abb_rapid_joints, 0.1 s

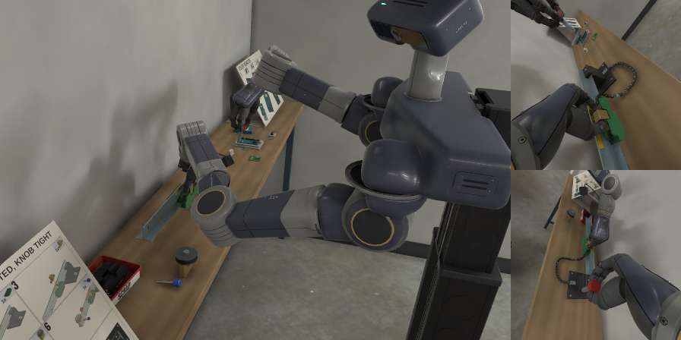R joints 10 108 102 67 -77 -112 -138, 498 -423 223, 17 0 -99, 41 91 7, 18, tips 15 29 124, 24 62 125, 5 63 125, -10 43 56, -22 41 51. L joints -12 74 -63 48 67 -58 -41, 585 -191 111, 32 3 -95, -5 100 1, 12, tips 15 -28 124, 15 -64 125, 7 -45 63, -10 -43 56, -22 -41 51. Torso joints 596. Base. Camera 133 860 721, 21 -87 -44, -96 -26 5
T_ROB_R: MoveAbsJ [9.7,107.6,102.1,67.3,-77.0,-112.1,-137.5], vmax, fine, tool0;
T_ROB_R: g_MoveTo 18.5;
T_ROB_R: Set_thumb [14.5,29.1,124.4];
T_ROB_R: Set_index [23.9,61.7,124.8];
T_ROB_R: Set_middle [5.5,63.3,124.7];
T_ROB_R: Set_ring [-10.0,43.1,55.9];
T_ROB_R: Set_little [-21.7,41.4,51.3];
T_ROB_L: MoveAbsJ [-12.0,73.9,-63.2,48.0,67.1,-58.1,-41.5], vmax, fine, tool0;
T_ROB_L: g_MoveTo 11.9;
T_ROB_L: Set_thumb [15.3,-27.6,124.2];
T_ROB_L: Set_index [15.3,-63.7,125.3];
T_ROB_L: Set_middle [6.5,-45.3,63.1];
T_ROB_L: Set_ring [-10.3,-42.8,55.5];
T_ROB_L: Set_little [-21.9,-41.5,50.6];
Set_torso [595.5];
Set_base [0.0,0.0,0.0];

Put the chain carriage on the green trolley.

T_ROB_R: g_MoveTo 3.8;
T_ROB_R: Set_thumb [16.4,49.0,118.4];
T_ROB_R: Set_index [22.3,52.8,121.8];
T_ROB_R: Set_middle [5.5,53.4,120.3];
T_ROB_R: Set_ring [-10.1,43.4,55.7];
T_ROB_R: Set_little [-21.0,40.5,52.1];
T_ROB_L: MoveAbsJ [-12.2,73.9,-63.1,47.7,67.2,-57.9,-41.6], vmax, fine, tool0;
T_ROB_L: g_MoveTo 17.7;
T_ROB_L: Set_thumb [15.3,-23.1,124.2];
T_ROB_L: Set_index [15.3,-69.6,125.2];
T_ROB_L: Set_middle [6.5,-44.4,64.5];
T_ROB_L: Set_ring [-10.4,-41.9,57.4];
T_ROB_L: Set_little [-21.6,-41.0,52.6];
